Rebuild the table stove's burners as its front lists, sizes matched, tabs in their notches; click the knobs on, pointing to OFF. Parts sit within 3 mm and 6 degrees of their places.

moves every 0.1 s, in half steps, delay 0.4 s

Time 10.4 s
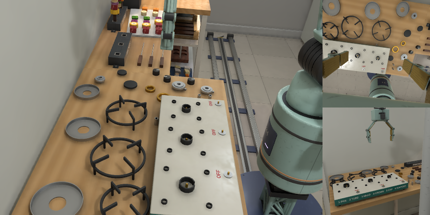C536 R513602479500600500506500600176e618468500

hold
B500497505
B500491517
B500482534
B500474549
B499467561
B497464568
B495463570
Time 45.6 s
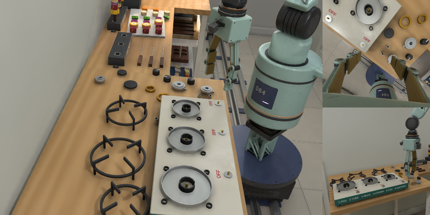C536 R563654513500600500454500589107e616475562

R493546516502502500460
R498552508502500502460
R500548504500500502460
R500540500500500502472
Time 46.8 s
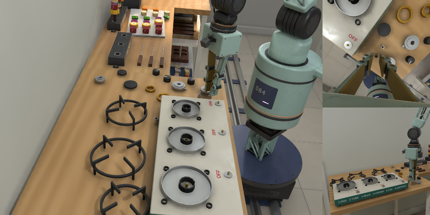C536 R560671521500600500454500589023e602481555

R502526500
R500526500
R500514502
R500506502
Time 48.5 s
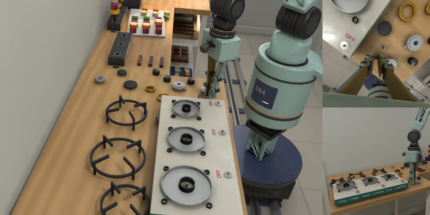C536 R560676521500600500454500589012e599484552

R498440490500498500500
R493428476500494500500
R486422449502490498500
R480426421502486498500
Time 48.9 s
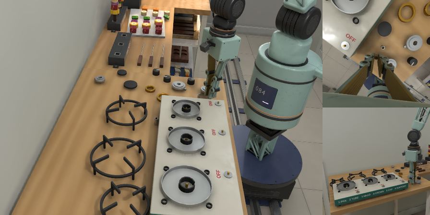C536 R560674521500600500454500589012e599483553

R473444395500486498500
R470466380498486498500
R468486374498484500500
R468496372496484500500
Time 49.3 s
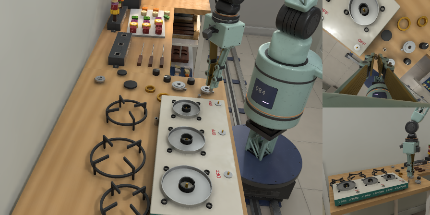C536 R559658513499600500450500587012e609478559

R466500370496484502500
R464502370494484502500
R468502370494484502500
R466504372494486500500
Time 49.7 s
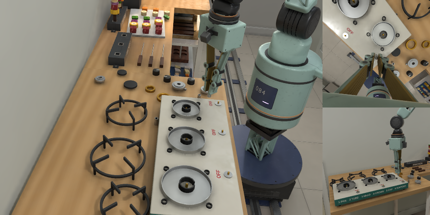C536 R553651489500600502441498580012e609481549

R466504372496484500500
R466504372496484502500
R468502370496484502500
R468504370494486502500
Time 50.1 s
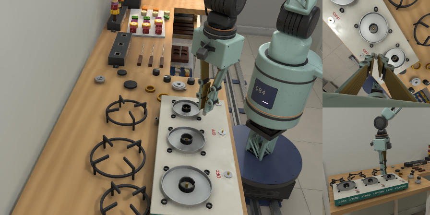C536 R546651462500600502432499573012e603490534

R468506372494486502500
R468506376494486504500
R469508384494486502500
R473512399496488502500
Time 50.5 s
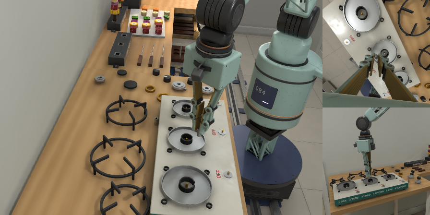C536 R539651435501600502424499565012e597502517

R478516419496492502500
R485516437496494502500
R490520461
R495522482496500502500
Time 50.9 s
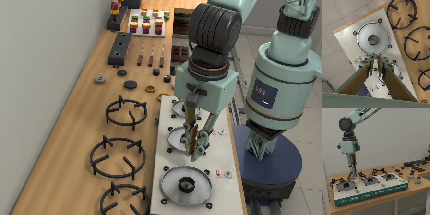C536 R533651410501600502418500557012e591517501

hold
R500504500
hold
hold
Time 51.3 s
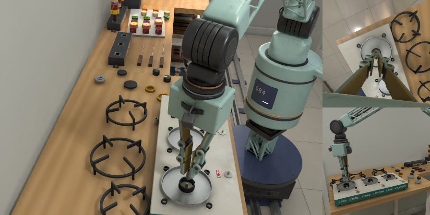C536 R530655399501600501416500554012e588528492

hold
hold
hold
R500504498
R502506498
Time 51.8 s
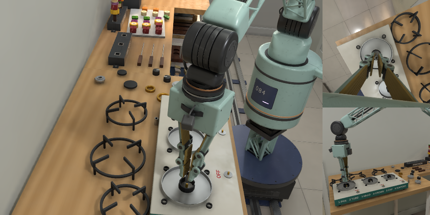C536 R529656399500600500416500555012e588528492

R502508500
R500508502
R498510500
R500510500
R500510500
R500510500
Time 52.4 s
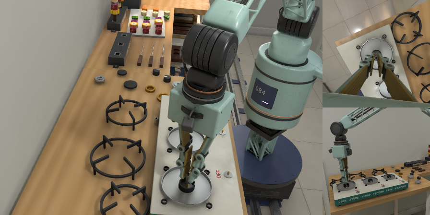C536 R530657399500600500416500555012e588529491

R500510500
R500508500
R500508500
R500508500
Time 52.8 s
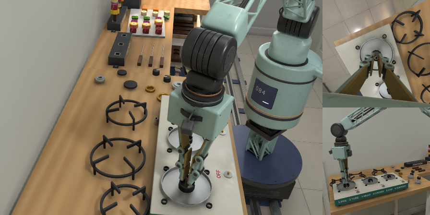C536 R530659399500600500416500555012e588530491

hold
hold
R500500500500500500511
hold
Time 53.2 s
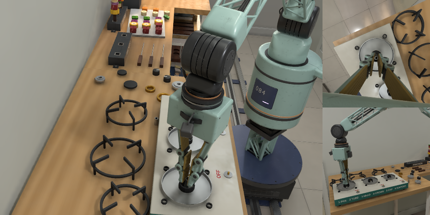C536 R530661399500600500416500555012e588530491

hold
hold
hold
hold
R500486500
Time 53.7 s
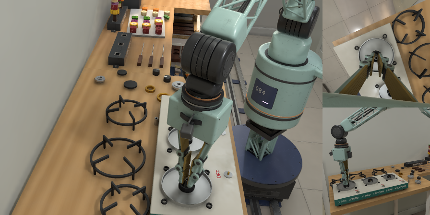C536 R530661399500600500416500555014e588530490

R500470504500498500500
R495462520500490500500
R486468541498478500500
R479478567498458500500
R474486587498440500500
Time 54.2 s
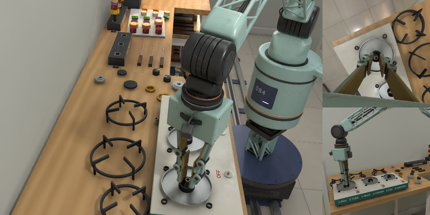C536 R530661399500600500416500555023e588530491

R472494593498432500500
R472496593498430500500
R474498593498432500500
R474498593498432500500
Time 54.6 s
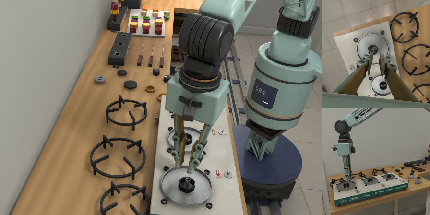C536 R527654407499600499408500539023e588523498

R474498591500432500500
R474500589500434498500
R474500589500436498500
R472500589500436498500
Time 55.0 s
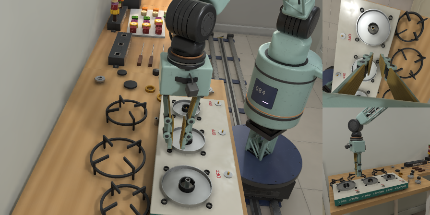C536 R521653427500600495401500490023e586512511

R474500587500434498500
R474506587502434498500
R474510589502432498500
R474518589502432496500
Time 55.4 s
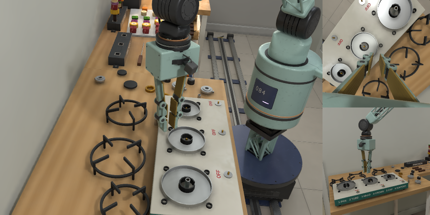C536 R516653446503600494417499444023e582506523

R474524585502436496500
R481534565502448498500
R488540543502462500500
R495538522504478500500
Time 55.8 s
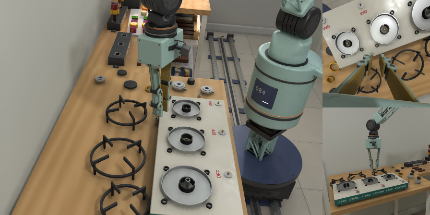C536 R510654464507600495454499411023e578503532

R496530508
R498514502
R500504500
hold
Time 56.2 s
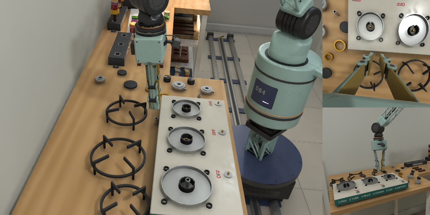C536 R506661479510599497491498400023e572505537

hold
R500518500
R500536500
R500546500
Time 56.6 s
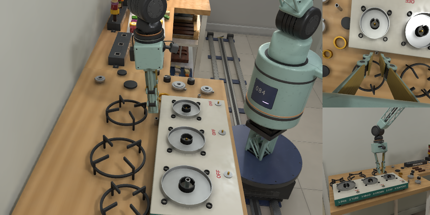C536 R505665480511599499495500400023e570507536

R500542500
R500530500
R500520500
R502508500
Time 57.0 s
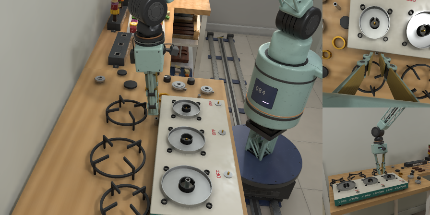C536 R505668480510599500495500400023e569508534

hold
R500500500
R500500500500500500485
hold
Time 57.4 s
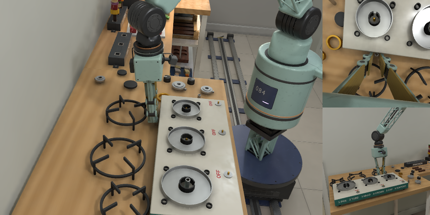C536 R505675480511599500495500400023e566511532

hold
hold
hold
hold
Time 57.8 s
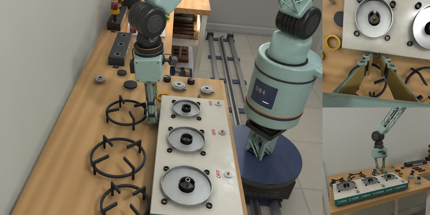C536 R505676480510599500495500400023e566511532

R500500500500500500495
hold
hold
R500484500
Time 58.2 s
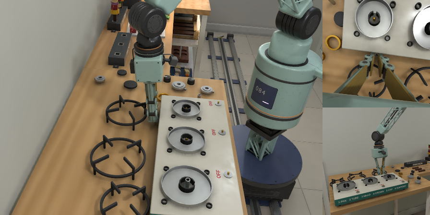C536 R506676480510599500495500400012e566511532

R500466500
R500442500
R500428498
R504420492500506498500
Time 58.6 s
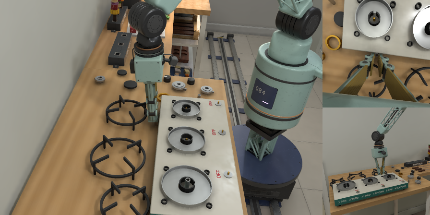C536 R506676480510599500495500400012e566511532

R511426482500514498500
R530444457500528498500
R549464432500542500500
R562482411502550500500
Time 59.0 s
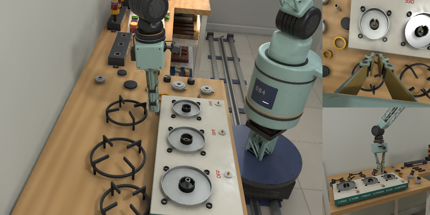C536 R506663480510600499494500400012e571506536

R567494405500552498500
R562502409498550498500
R556506421496546498500
R545512436496536498500
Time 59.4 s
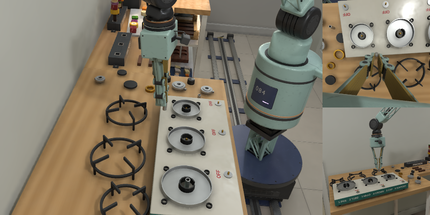C536 R513652469509600497470500405012e578501536

R532516453496526500500
R519518473496514500500
R509518488
R500512498498502498500
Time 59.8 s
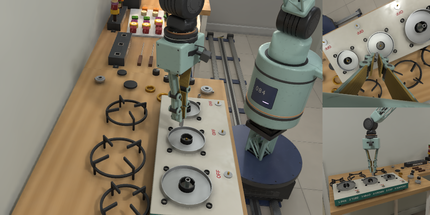C536 R526652451508600495439501421012e586501527

hold
hold
R500500500
hold
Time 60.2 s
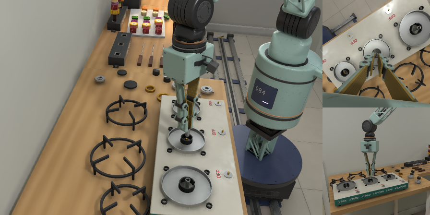C536 R530656446507600493432500427012e588503523

R500502500
R500504500
R500508500
R500510500
R500512500
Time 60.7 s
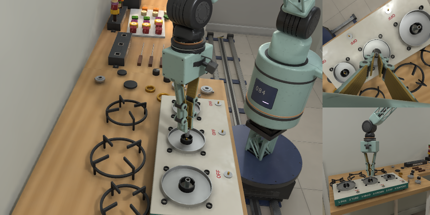C536 R529656446508599493432500427012e587503523

R500512500
R500512500
R500512500
R500512500
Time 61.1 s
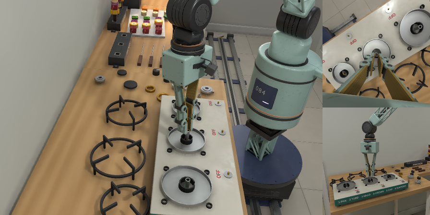C536 R529658446508599493432500427012e587504523

R500510500
hold
hold
R500500500
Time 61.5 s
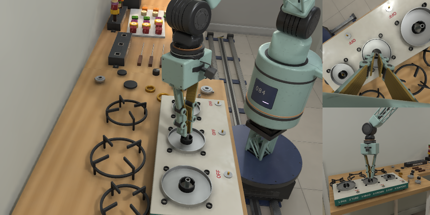C536 R529660446508599493432500427012e586505522

hold
R500500500500500500511
hold
hold
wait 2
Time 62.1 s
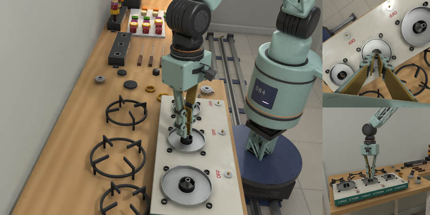C536 R529661446508599493432500427012e585505521

hold
R500486500
R502472504
R507464520
R512470543
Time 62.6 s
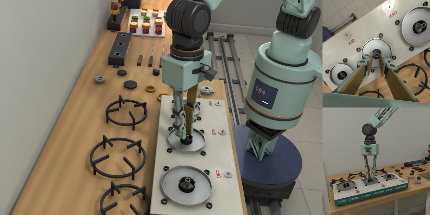C536 R529661446508599493432500427023e585505521

R519478569502500502500
R524486589
R529492605504500502500
R531494616506500502500
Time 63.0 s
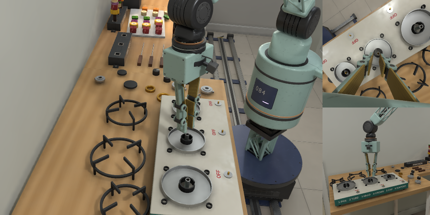C536 R530656449508599493432500427023e587502524

R532498620506500502500
R532500620506500502500
R534502622508500502500
R534506620
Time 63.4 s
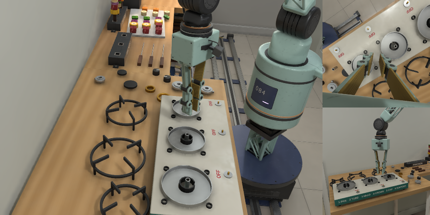C536 R536653468505600493432499427023e593493536

R533516616508500500500
R529528609508500502500
R526542591508500502500
R519552571508498500500
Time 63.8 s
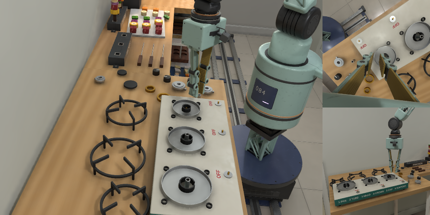C536 R543653494502600495432498427023e600484550

R512556545508498500500
R507552526
R502538510
R500528504
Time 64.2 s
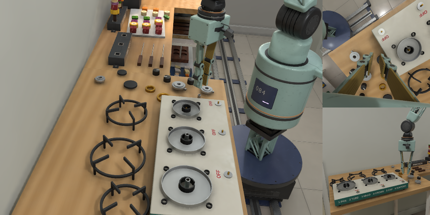C536 R548660515500600497432498427023e603480560

hold
R500504500
hold
hold
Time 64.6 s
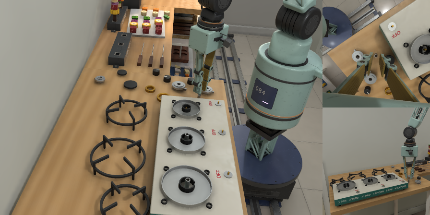C536 R550670520500600499432500427023e598483557

R500514500
R500524500
R500526500
R500514502
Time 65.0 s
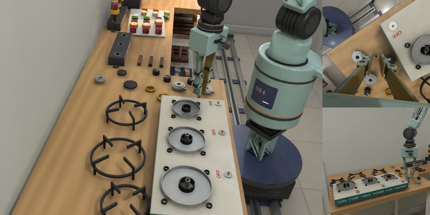C536 R550671520500600500432500427023e596484555

R500506500
hold
R500500500
R498500500500500500485
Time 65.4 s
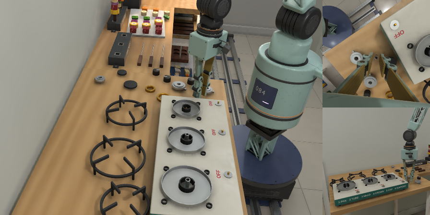C536 R550675520500600500432500427023e593486553

R500500500
hold
hold
hold
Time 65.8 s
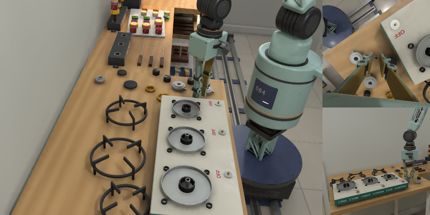C536 R550676520500600500432500427023e593486553

hold
R500500500500500500495
hold
hold
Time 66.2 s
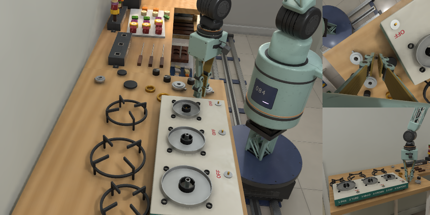C536 R550676520500600500432500427012e593486553

R500484500
R500464498
R498440494
R493426486
R484416465
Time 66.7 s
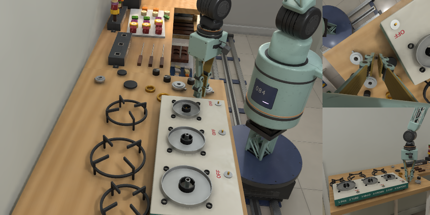C536 R550676520500600500432500427012e593486553

R473420439
R462444412
R455472394
R455494394
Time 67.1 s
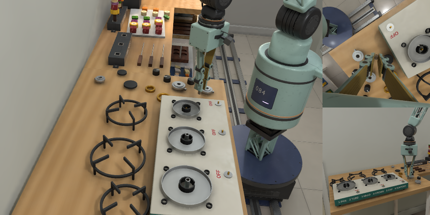C536 R549664519500600499432499427012e601481558

R461504404498500502500
R468512422
R475520441
R484522463
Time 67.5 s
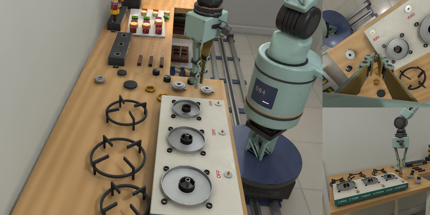C536 R542651502501600501432501427012e603481554

R493522484
R498514496
hold
hold
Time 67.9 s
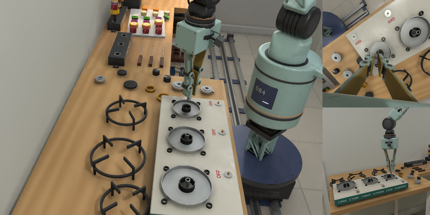C536 R535653486500600502432502427012e597488544

hold
hold
hold
R500502500
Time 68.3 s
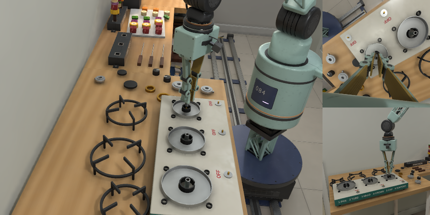C536 R534656484500600500432500427012e595489542

R500504500
R500506500
R500508500
R500510500
R500512500
R500512500
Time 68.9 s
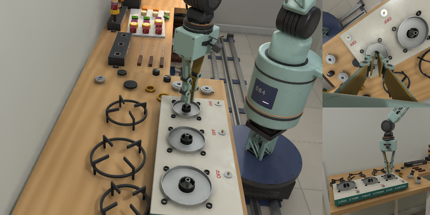C536 R534656484500600500432500427012e595489542

R500510500
R500510500
R500510500
R500508500
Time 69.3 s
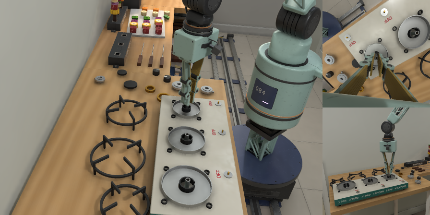C536 R534659484500600500432500427012e594490541

R500504500
hold
hold
R500502500500500500511
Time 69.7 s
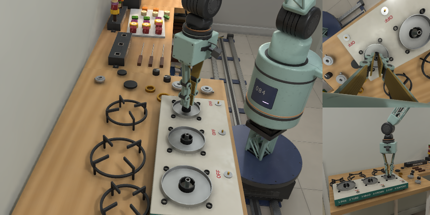C536 R534661484500600500432500427012e593491540

hold
hold
hold
hold
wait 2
